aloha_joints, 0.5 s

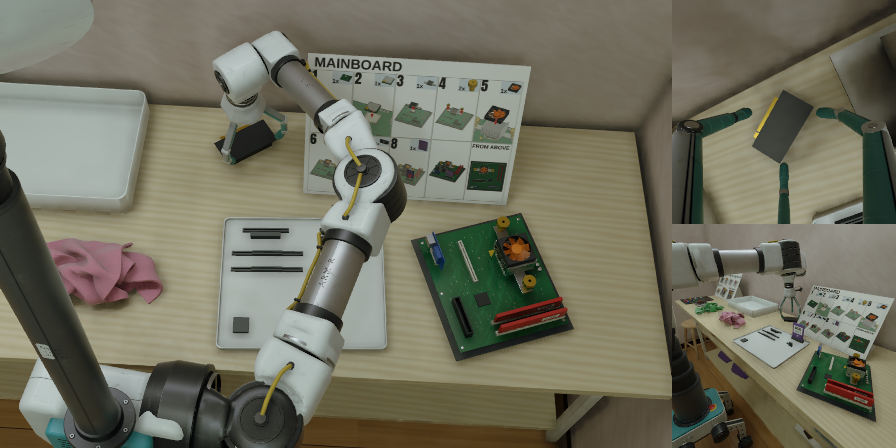R joints 103 17 -108 62 -83 68 3, 724 -11 49, 21 6 -97, -73 -66 -20, 111, tips 0 -62 200, 54 31 200, -53 31 200. Torso joints 278. Base. Camera -230 -319 1472, 48 6 -88, 17 -99 3
[1.790, 0.304, -1.882, 1.090, -1.453, 1.185, 0.056, 0.63, 0.000, -0.062, 0.200, 0.054, 0.031, 0.200, -0.053, 0.031, 0.200, 0.278, 0.000, 0.000, 0.000]

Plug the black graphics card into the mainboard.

[1.703, 0.136, -1.876, 0.716, -1.329, 1.397, -0.186, 0.63, 0.000, -0.062, 0.200, 0.054, 0.031, 0.200, -0.054, 0.031, 0.200, 0.278, 0.000, 0.000, 0.000]
